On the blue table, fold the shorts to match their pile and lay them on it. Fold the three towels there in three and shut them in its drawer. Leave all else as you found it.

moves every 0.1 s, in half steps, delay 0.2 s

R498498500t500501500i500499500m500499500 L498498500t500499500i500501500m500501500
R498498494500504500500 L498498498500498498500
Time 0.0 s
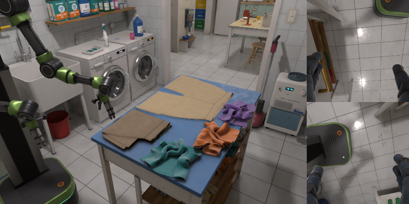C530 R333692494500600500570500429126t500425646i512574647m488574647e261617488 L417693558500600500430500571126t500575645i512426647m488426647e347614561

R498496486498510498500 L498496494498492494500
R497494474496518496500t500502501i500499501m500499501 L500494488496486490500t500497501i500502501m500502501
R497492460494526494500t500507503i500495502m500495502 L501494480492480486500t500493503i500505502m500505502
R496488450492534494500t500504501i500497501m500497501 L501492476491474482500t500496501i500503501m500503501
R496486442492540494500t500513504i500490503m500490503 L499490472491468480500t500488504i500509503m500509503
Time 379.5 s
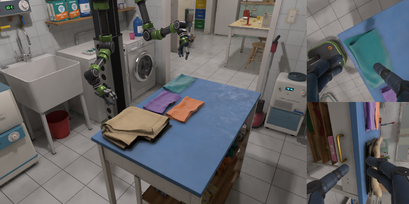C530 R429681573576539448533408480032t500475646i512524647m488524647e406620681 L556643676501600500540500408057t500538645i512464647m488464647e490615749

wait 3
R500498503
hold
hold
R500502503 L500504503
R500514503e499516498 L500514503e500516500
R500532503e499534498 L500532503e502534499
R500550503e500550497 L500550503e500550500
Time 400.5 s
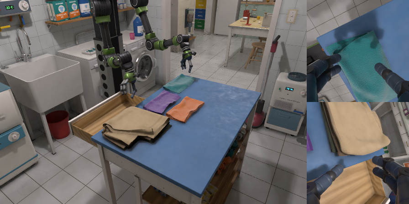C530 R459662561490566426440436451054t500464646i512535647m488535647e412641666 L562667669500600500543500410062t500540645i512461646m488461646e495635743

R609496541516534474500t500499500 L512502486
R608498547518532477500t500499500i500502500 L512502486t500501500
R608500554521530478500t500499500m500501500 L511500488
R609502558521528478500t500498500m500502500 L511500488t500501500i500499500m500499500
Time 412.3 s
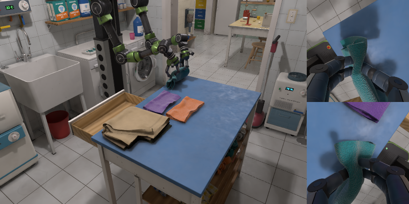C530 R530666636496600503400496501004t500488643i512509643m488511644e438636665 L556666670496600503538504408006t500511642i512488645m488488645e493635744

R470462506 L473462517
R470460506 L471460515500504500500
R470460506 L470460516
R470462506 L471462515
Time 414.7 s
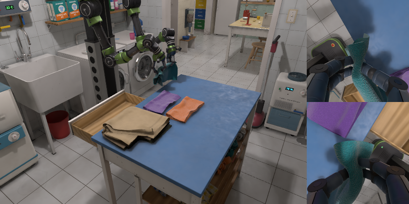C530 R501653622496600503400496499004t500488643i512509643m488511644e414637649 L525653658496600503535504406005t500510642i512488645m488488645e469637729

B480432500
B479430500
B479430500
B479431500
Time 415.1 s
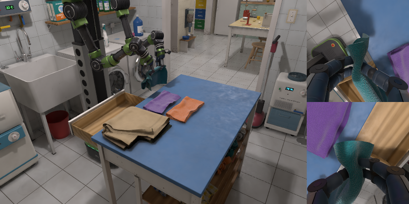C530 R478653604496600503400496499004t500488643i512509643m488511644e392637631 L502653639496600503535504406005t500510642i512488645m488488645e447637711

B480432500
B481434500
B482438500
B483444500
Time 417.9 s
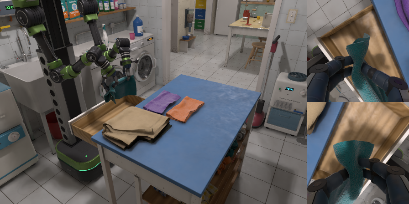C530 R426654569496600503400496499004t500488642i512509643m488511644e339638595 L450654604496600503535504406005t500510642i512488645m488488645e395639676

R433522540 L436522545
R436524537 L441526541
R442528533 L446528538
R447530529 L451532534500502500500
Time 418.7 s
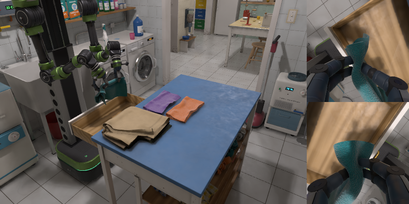C530 R408663580496600503400496498004t500488642i512509643m488511644e319642604 L432663615496600503534504406005t500510642i512488645m488488645e380642692

R486544505 L490546510
R491550504 L494550509
R492558503 L496558508
R494564502 L496564508
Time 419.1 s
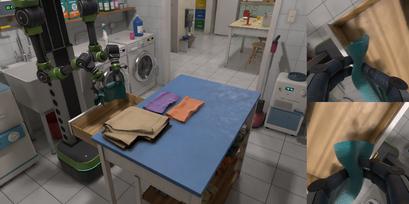C530 R406669581495600504400495497004t500488642i512509643m488511644e315642605 L430669616496600503534504406005t500510642i512488645m488488645e378642695

R494568502 L497568507
R494570502 L497572507
R496568501 L499570506
R497568500 L501568504500502500500
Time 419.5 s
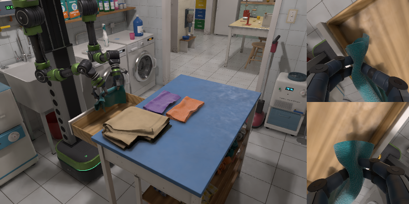C530 R405679582495600504400495497004t500488642i512509643m488511644e311642606 L430680616496600503534504406005t500510642i512488645m488488645e376642698

R504564495501500502500 L508564497501502502500
R512562489503500505500 L516562491503500505500
R522556482505500507500 L524556486506500508500
R529552475507500510500 L532552483507500510500
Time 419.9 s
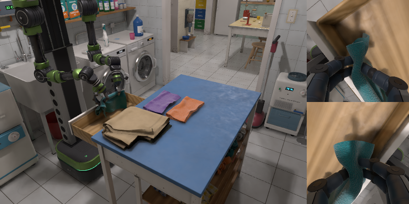C530 R405690582494600504400495497004t500488642i512509643m488511644e309642607 L430691616495600503533505406005t500510642i512488645m488488645e375642700

R535546473508500511500 L537546479508500511500
R538544471508500511500 L542544476508500511500
R540542470508500511500 L543542475509500513500
R539540468508500511500i500483492 L543540475509500513500
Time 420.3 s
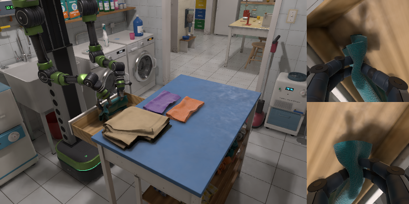C530 R411700578487599509401488497004t500489642i512509643m488511644e320642603 L436700612488599508533511406005t500510642i512488645m488488645e381642691

R540538467509500513500 L542538473509502513500
R540536467509500513500 L544536472509500513500
R540532470508500511500 L542534476508500511500
R535528473507500510500m500480490 L538528478507500510500
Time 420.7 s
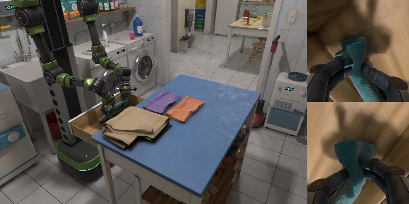C530 R417706574481597513402482496004t500489642i512509643m488511645e329641599 L442706608482597513532518407005t500510642i512488645m488487645e388641683

R527522479506500508500 L530522484506500508500
R517514483 L522514490
R509508489 L514508495
hold
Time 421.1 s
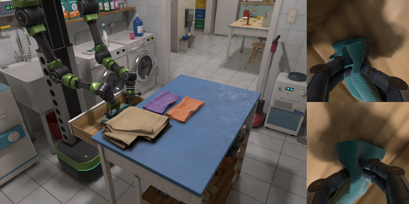C530 R423711570475595518403476495004t500489642i512510644m488511645e341638594 L447711604476596517531524408005t500510641i512487645m488487645e397638674

R499500496500500500500 L501500502500502500500
hold
hold
R497498500 L502498503
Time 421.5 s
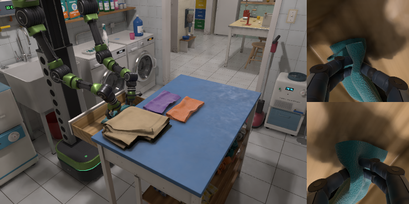C530 R424712569475595518403475495004t500489642i512510644m488511645e343637592 L448712603475595517530524408005t500510641i512487645m488487645e399637672

hold
R497498500
R498498497499500498500
Rt500523487i500484493m500481491 Lt500478488i500520491m500520491
Rt500521490i500487495m500484493 L500498503499500498500t500480490i500518492m500518492
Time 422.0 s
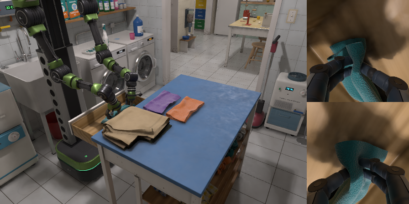C530 R424712569475595518403475495004t500489642i512510644m488511645e343637592 L449712603475595517530524408005t500510641i512487645m488487645e399637672

R498498497499500498500t500519491i500488495m500485494 Lt500481491i500517493m500517492
R497498495t500514494i500492497m500489496 Lt500487495i500512495m500513495
R498498494498500497500t500501499i500501500m500499499 L501498504498500497500t500500501i500502499m500502499
R500498493495500493500t500493502i500508502m500505501 L502498503495500493500t500508503i500496501m500495501
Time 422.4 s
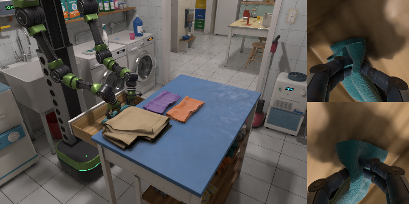C530 R424712569475595518403476495005t500489643i512510644m488512645e343637592 L449712603476595517530524408006t500510642i512487645m488487645e399637672

R503498491490500490500t500491502i500509502m500507501 L506498501492500489500t500511503i500493501m500493501
R508498490490500485500t500490502i500511502m500509501 L510498498490500485500t500511502i500492501m500492501
R512498486487500482500t500491502i500507501 L515498494489500484500t500509501
R516498484487500482500t500495500m500505500 L520498491487500482500t500505500i500496500m500496500
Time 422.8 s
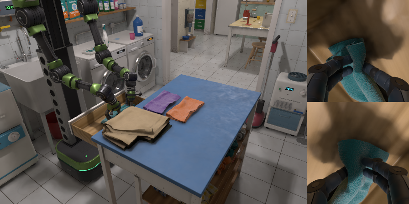C530 R424712568478596516402478496017t500482645i512516646m488517646e342637593 L449712603478597515531521407017t500518645i512483646m488483646e398637674

R517498483486500480500t500497500i500504500m500504500 L522496490486500480500i500496500m500496500
R512496486487500482500m500503500 L519496492487500482500t500502500i500496500m500496500
R506494491489500484500t500497500i500504500m500504500 L512492496489500484500t500503500i500496500m500496500
R504480495491500487500t500497500i500504500m500504500 L507480500491500487500t500503500i500496500m500496500
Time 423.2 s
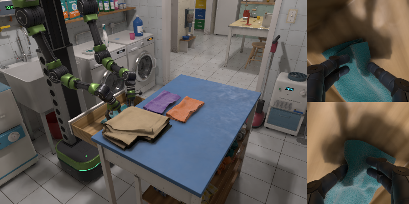C530 R427712565488599509401488497032t500474646i512523647m488524647e339638594 L453712602488599508533512406032t500526646i512477647m488477647e396638676

R500468497493500490500t500497500 L504468502492500489500t500503500i500496500m500496500
R500456497494500492500t500496500i500504500m500504500 L502456503494500492500t500504500i500496500m500496500
R498448497495500493500 L501448502495500493500i500497500m500497500
R496446498t500496500i500504500m500504500 L500444503t500504500i500496500m500496500
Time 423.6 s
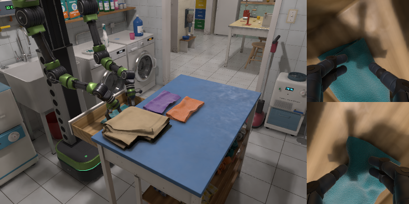C530 R429710563496600504400496497040t500471646i512528647m488528647e335640596 L455709601496600502533504406040t500529646i512472647m488472647e393639679

R494444499t500497500i500504500m500503500 L498444504t500503500
R496440501499500498500t500496500i500504500m500504500 L498440504499500498500t500504500i500496500m500496500
R496438501i500504500 L499438506m500496500
R494434502t500496500i500504500m500504500 L497434507t500504500i500496500m500496500
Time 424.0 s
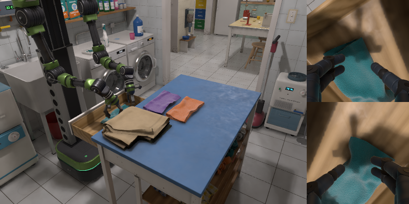C530 R428701563499600502400499497048t500467646i512532647m488532647e333640597 L455701601499600500533501406049t500534646i512468647m488468647e391640681

R491432501t500496500m500504500 L496434508i500496500m500496500
R491434501t500496500i500504500m500504500 L495436506499500498500t500504500i500496500
R491438501499500498500t500497500m500503500 L495440506i500497500m500497500
R494450502 L495450506
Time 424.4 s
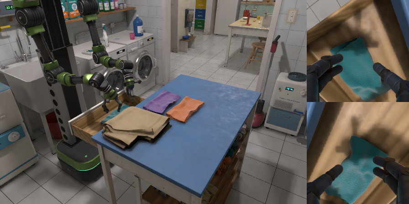C530 R428691563500600501400500497056t500462646i512536647m488536647e332640597 L455691602500600500533500406057t500538646i512464647m488463647e390640682

R494462502 L495460506
R497476502m500501500 L495476503i500499500
hold
hold
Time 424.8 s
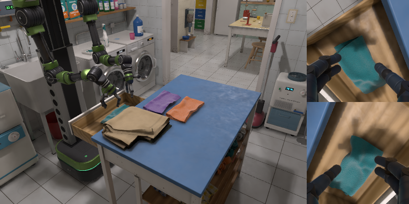C530 R427682563501600501400501497062t500460646i512539647m488539647e331641598 L454682603500600499533499406062t500540646i512461647m488461647e390640683

hold
hold
R503486500t500499500i500501500m500501500 L504486499t500501500i500499500m500499500
R509470499500502500500t500497500i500503500m500503500 L512470499500498500500t500503500i500497500m500497500
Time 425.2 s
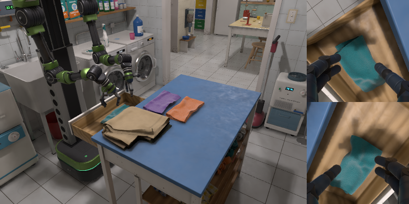C530 R427681563500600501400500497062t500460646i512539647m488539647e331640597 L454681603500600499533499406062t500540646i512461647m488461647e390640682

R521450495 L521450495
R531438493500504500500t500496500i500504500m500504500 L530438491500496500500t500504500i500496500m500496500
R541434486500504500500 L540434484502496499500
R546440478500506500500 L547438477502494499500
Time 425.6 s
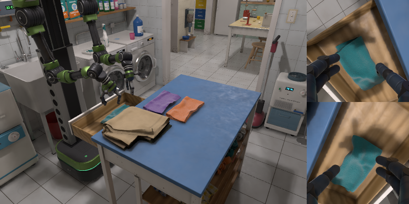C530 R429676562500600501400500498067t500457646i512541647m488542647e333640597 L456676602500600499534499406067t500543646i512458647m488459647e391640681

R552450469 L554450470
R557460463500504500500t500499500i500501500m500501500 L559460462t500501500m500499500
R564470455 L564470455500498500500
R569476452i500501500 L569474452i500499500
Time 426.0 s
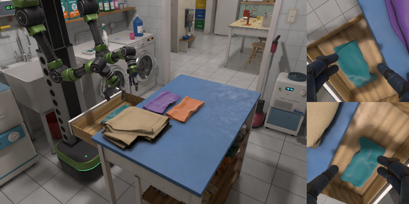C530 R438666558500600501400500501071t500455646i512544647m488544647e345636591 L466666598501600500537500407071t500545646i512456647m488456647e401636672

R571482451500502500500 L571480451
R567486453 L567484453
R556490461 L556490461499498498500
R543492470 L543492470
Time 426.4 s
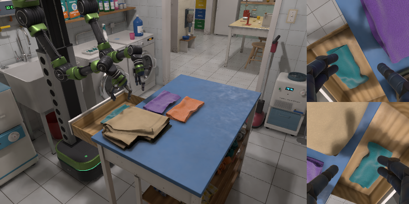C530 R448663551500600501400500502072t500455646i512544647m488544647e354632587 L476663590500600500537500407072t500545646i512456647m488456647e408632666

R525494483 L525496483
hold
hold
hold
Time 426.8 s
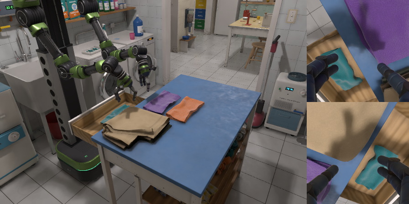C530 R455662546500600501400500502072t500455646i512544647m488544647e362626582 L483662585501600500538500408072t500545646i512456647m488456647e415627660

hold
hold
R498500501 B503502500
B510509500
B520520500
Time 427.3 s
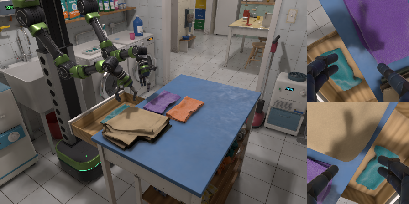C530 R456662546500600501400500502072t500455646i512544647m488544647e362626582 L483662585501600500538500408072t500545646i512456647m488456647e415627660

B530530499
B539537499
B544541500
L502500503 B546543500
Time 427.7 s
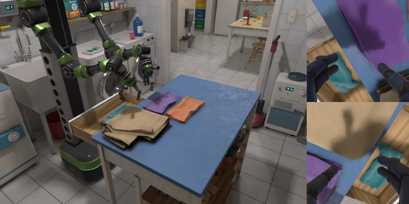C530 R467662547500600501400500502072t500455646i512544647m488544647e378626585 L495661587501600500538499407072t500545646i512456647m488456647e431627662

B544542500
L491494501500500500500 B539538500
B532531500
L491494501 B523522500
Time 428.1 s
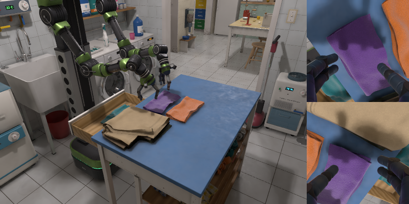C530 R491662551500600501400500502072t500455646i512544647m488544647e397626588 L519662591501600500538500408072t500545646i512456647m488456647e450627665

B513511500
hold
hold
hold
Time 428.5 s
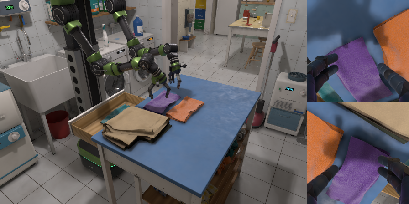C530 R506662554499600501400499502072t500454646i512544647m488544647e411627590 L533662593500600500538500408072t500545646i512456647m488456647e464627668

hold
hold
hold
hold
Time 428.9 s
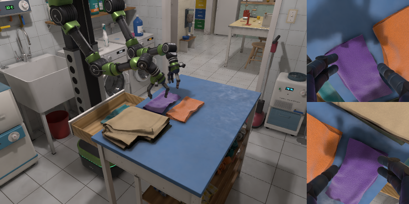C530 R503662553500600501400500503072t500455646i512544647m488544647e411626590 L531661592501600500538500408072t500545646i512456647m488456647e464627667

hold
hold
hold
hold
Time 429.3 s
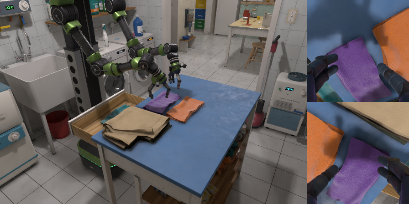C530 R505662553500600501400500502072t500454646i512544647m488544647e411626590 L532662593500600500538500408072t500545646i512456647m488456647e464627667

hold
R502504503 L499504498
R505510507500500503500 L497512495503500500500
R508520511501500504500 L493522490504500502500
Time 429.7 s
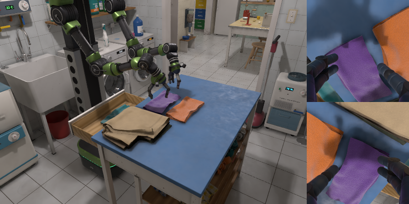C530 R504662553500600501400500502072t500454646i512544647m488544647e411626590 L532662593500600500538500408072t500545646i512456647m488456647e464627667

R510528515500500507500t500501500i500499500m500499500 L494530487507500503500
R513536515500500507500 L494536485507500503500
R514540517499500508500 L495540482509500503500
R513542515499500508500 L494544485509500503500
